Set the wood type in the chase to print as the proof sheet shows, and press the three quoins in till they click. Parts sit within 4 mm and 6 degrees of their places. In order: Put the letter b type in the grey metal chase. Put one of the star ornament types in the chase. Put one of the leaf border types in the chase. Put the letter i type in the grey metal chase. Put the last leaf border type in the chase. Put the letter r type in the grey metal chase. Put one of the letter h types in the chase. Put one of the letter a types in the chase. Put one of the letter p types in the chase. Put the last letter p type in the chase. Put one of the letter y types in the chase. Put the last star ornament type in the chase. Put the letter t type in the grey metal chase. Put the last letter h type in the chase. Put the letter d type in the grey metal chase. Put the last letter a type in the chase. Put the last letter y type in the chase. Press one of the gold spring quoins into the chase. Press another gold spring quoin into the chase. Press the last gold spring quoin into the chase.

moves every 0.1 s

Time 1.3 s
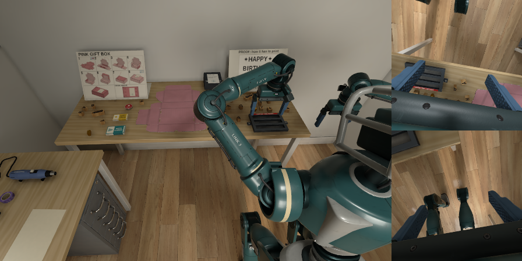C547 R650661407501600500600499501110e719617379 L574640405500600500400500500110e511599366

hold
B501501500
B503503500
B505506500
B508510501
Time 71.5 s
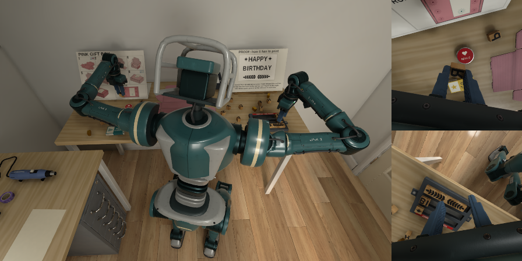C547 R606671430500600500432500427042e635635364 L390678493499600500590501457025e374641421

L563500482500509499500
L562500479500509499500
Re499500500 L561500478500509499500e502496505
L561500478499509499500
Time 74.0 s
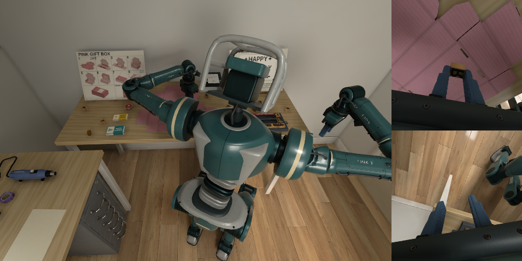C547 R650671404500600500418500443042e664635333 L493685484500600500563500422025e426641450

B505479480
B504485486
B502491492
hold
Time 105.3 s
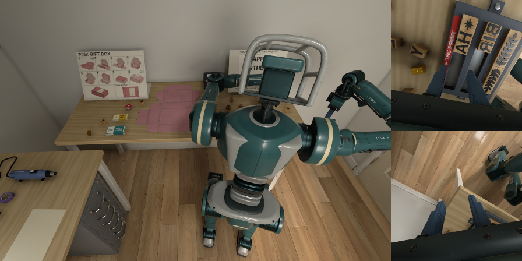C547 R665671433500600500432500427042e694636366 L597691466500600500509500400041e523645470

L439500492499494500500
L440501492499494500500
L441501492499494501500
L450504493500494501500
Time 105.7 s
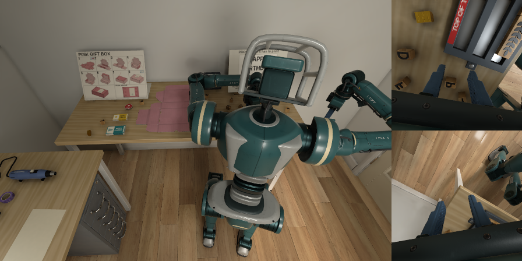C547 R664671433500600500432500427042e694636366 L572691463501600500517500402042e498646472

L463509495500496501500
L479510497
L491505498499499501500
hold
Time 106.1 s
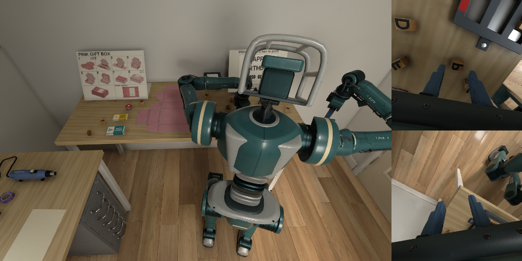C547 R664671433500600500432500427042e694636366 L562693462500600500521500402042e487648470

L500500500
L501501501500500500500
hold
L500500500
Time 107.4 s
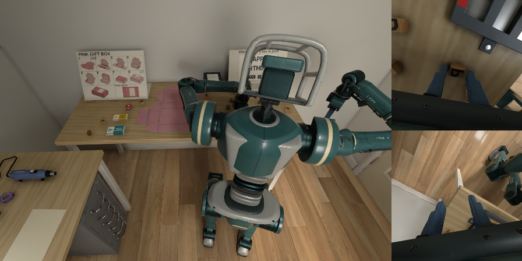C547 R665671433500600500432500427042e694636366 L562700462500600500519500402035e487652470

hold
L500500500500500500484
L500501500
hold
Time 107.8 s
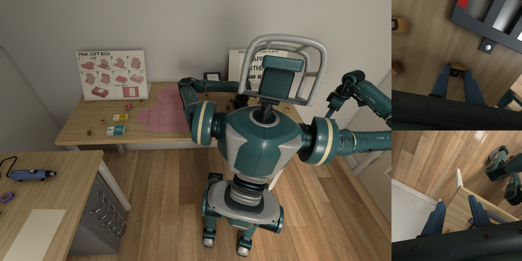C547 R664671433500600500432500427042e694636366 L562700462500600500519500402025e487651470

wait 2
L500501500500500500493
L500501500500500500504
L500498500
L500486500
L503473500
L518470502500502500500
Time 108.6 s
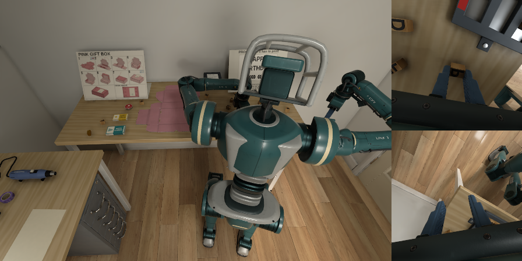C547 R664671433500600500432500427042e694636366 L562694462500600500519500402025e488649470

L535475505500504500500
L552486508500506500500
L562495508500507500500
L566500509501507500500
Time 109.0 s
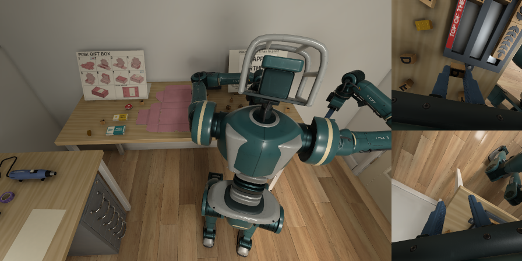C547 R664671433500600500432500427042e694636366 L582688464499600499512499401025e508644472

L564502509501507499500
L549509507501505499500
L531514504501503499500
L514511502
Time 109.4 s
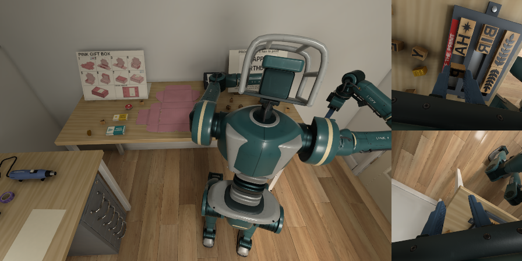C547 R665671433500600500432500427042e694636366 L603690466499600500504500400025e528644469

L505505501
hold
hold
L500503500
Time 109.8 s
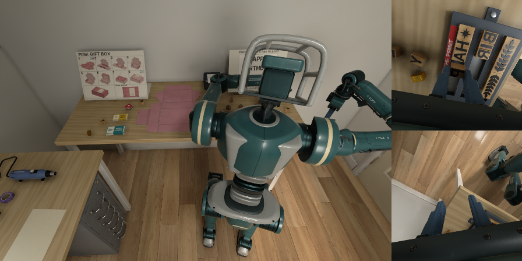C547 R665671433500600500432500427042e694636366 L604692466500600500504500400025e529645469

L500506500
L500509500
L500510500500501500500
L500511500
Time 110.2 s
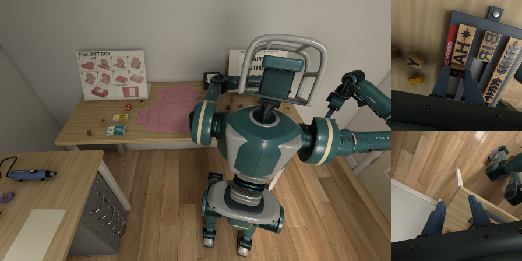C547 R665671433500600500432500427042e694636366 L604695466500600500504500400025e529647469

L501511500
L502508500
L503504500
L502502500
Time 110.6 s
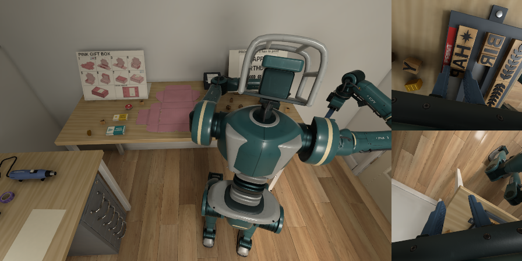C547 R665671433500600500432500427042e694636366 L605698466500600500503500400025e530648468

hold
hold
hold
L500500500500500500510
L500500500500500500507
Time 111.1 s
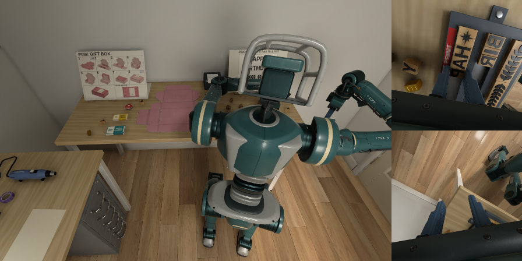C547 R664671433500600500432500427042e694636366 L605698466500600500503500400027e530648468

hold
hold
L500497500
L500491500
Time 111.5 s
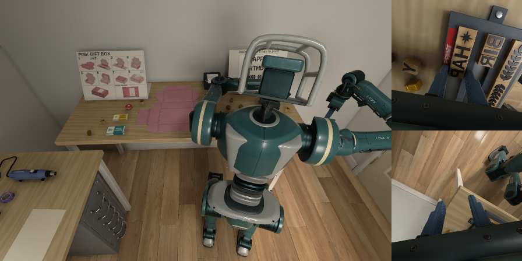C547 R665671433500600500432500427042e694636366 L605698466500600500503500400032e530648468

L495482501500499500500
L487475503500497500500
L472478505500492500510
L454489507500487500500
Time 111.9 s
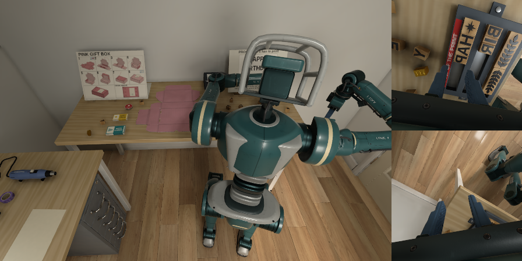C547 R665671433500600500432500427042e694636366 L599689468500600501509501400036e524644470

L440498509500484500500
L436501510499483500500
L436500510499483500500
L436500510499483501500
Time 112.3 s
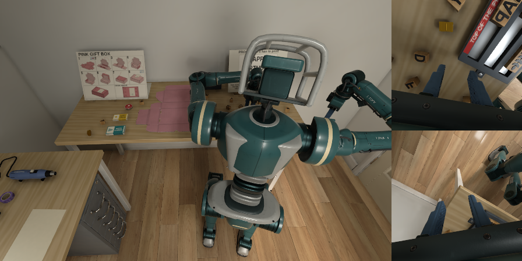C547 R665671433500600500432500427042e694636366 L574689472501600500532500405042e499645472

L436500510500483501500
L436501509500483501500
L436501509499483501500
L436501510499483500500
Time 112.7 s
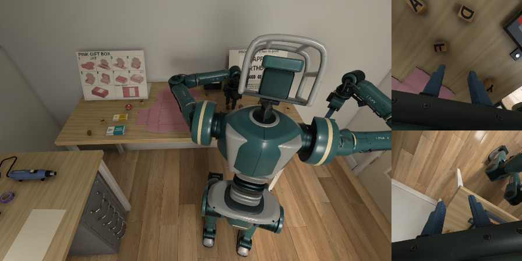C547 R665671433500600500432500427042e694636366 L547689477500600500554500416042e473646466

L436500510500483500500
L436500510500483501500
L437500510500483501500
L437500510500483501500
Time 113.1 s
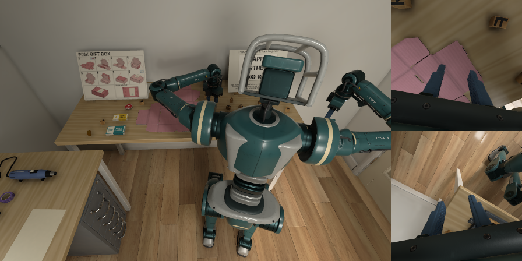C547 R665671433500600500432500427042e694636366 L520689482500600500574500432042e452646452

L437500509500484501500
L437500510500484501500
L436500510500483500500e476493464
L436500510500483500500
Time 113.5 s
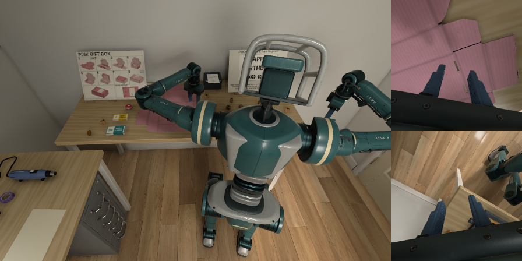C547 R665671433500600500432500427042e694635366 L494689487500600500588500452042e439644436

L437500510500483501500
L437501509500483501500
L437500510500483501500
L437499510500483500500
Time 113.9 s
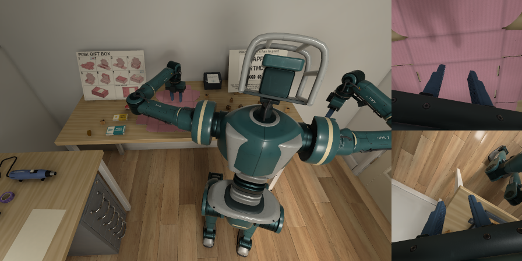C547 R664671433500600500432500427042e694635366 L467689492500600500597500476042e433643425

L437500510500483500500
L437500509500483501500
L437500510500484501500
L437500510500484501500
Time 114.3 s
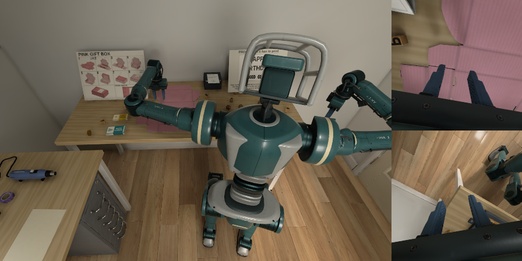C547 R665671433500600500432500427042e694635366 L440689497501600500600499500042e433643423

L438501510500483501500
L440501510501484501500
L451505508501487501500
L468513505500491501500
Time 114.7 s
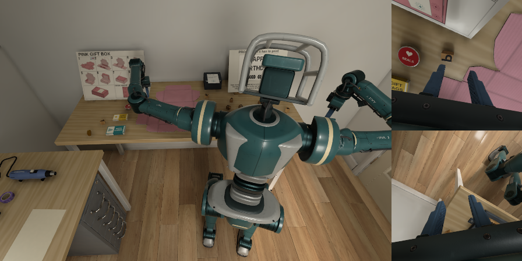C547 R664671433500600500432500427042e694635366 L416690502501600500597499523042e435644429

L483514504
L494508503500499501500
hold
hold
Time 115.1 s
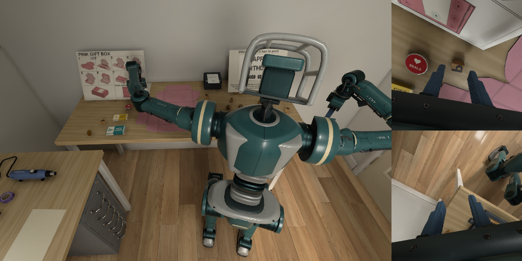C547 R665671433500600500432500427042e694635366 L411694503500600500596500527042e437644432

hold
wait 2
L501500500
hold
hold
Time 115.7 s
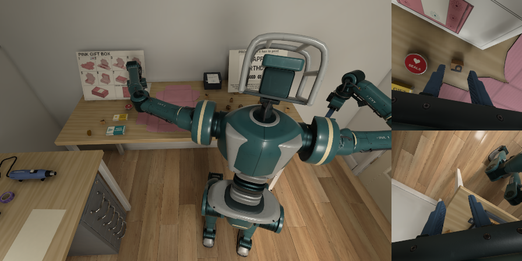C547 R664671433500600500432500427042e694635366 L412694503500600500596500526042e437644432

hold
L500507501500499500497
L500513501501498500493
L501516501
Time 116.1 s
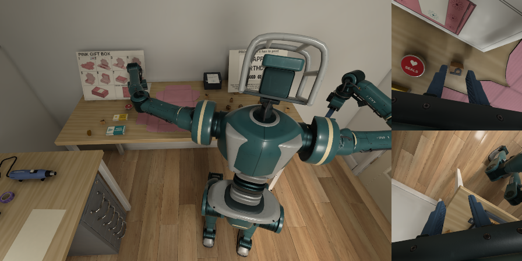C547 R664671433500600500432500427042e694635366 L412697503500600500596500528035e437645432

L500513500
L500508500
hold
hold
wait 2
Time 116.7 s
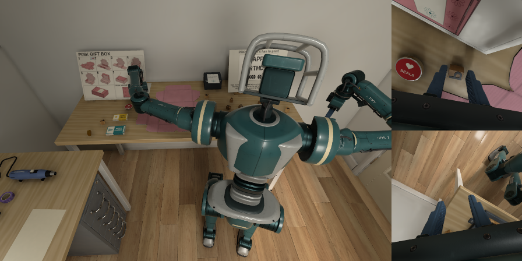C547 R664671433500600500432500427042e694635366 L412700503500600501596500528035e437646432

L500500500500500500484
L500501500
hold
hold
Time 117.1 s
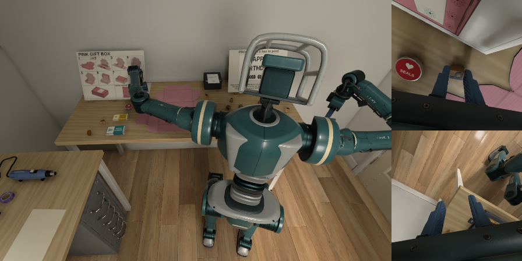C547 R665671433500600500432500427042e694635366 L412700503500600501596500528025e437646432

hold
L500501500500500500493
L500501500500500500504
L500498500
L500487500
L502474501
L511466500500498500500
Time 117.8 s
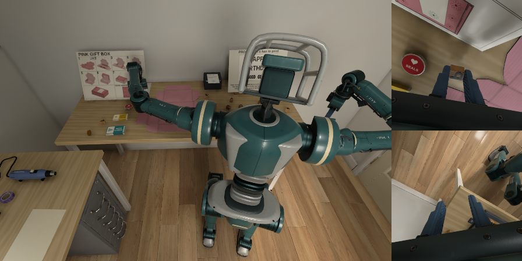C547 R664671433500600500432500427042e694635366 L413693503500600501596500528025e436645432

L522467500500496500500
L540478499500494500500
L556492499500491500500
Re499500500 L564499499500490500500e496497492
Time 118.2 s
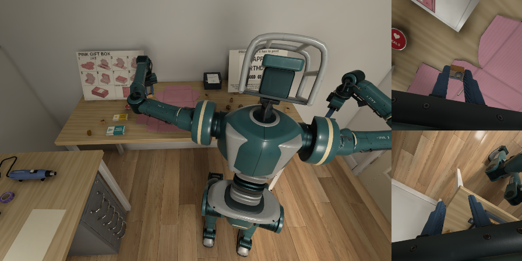C547 R664671433500600500432500427042e694635366 L431685502499600501592500538025e434643428

L566500499500490499500
L567500499500489499500
L567501498499489499500
L567500499499489499500
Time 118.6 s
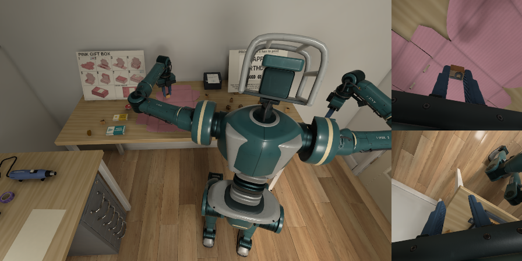C547 R664671433500600500432500427042e694635366 L459685500499600501585500552025e435643429

L567499499500489499500
L567500499500490499500
L566500499500490499500e516500528
L565500499500489499500e519500529
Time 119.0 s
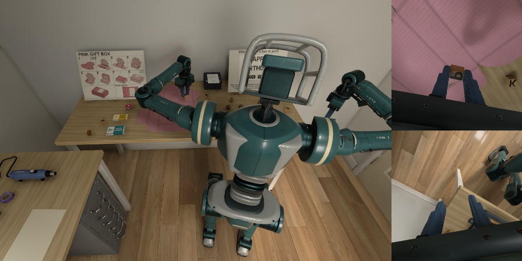C547 R664671433500600500432500427042e694635366 L483685499500600501578500563025e441644438

L562499499500490500500e522499531
L551500499500492500500
L537499499500494499500
L519499499500496499500
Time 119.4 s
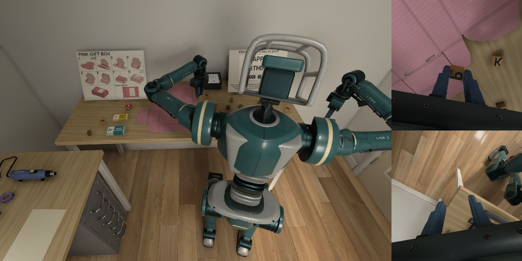C547 R665671433500600500432500427042e694635366 L506684498500600501569500572025e449644449

L506500500
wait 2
L500500500
hold
B499499502
B495494507
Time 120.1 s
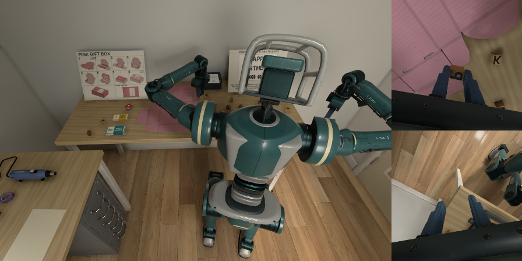C547 R664671433500600500432500427042e694635366 L506684498500600501568500573025e450644450

B489487514
B483479520
B478473526
B475469532
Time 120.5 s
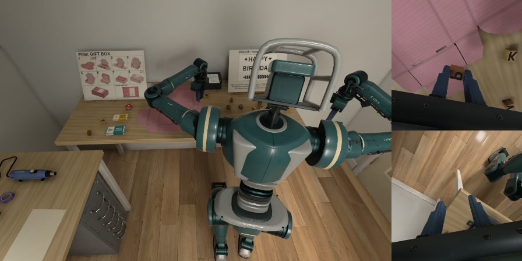C547 R667671431500600500436500423042e700635366 L506684487500600500564500577025e452644436

B473466535
B471464537
B471464537
B473466535
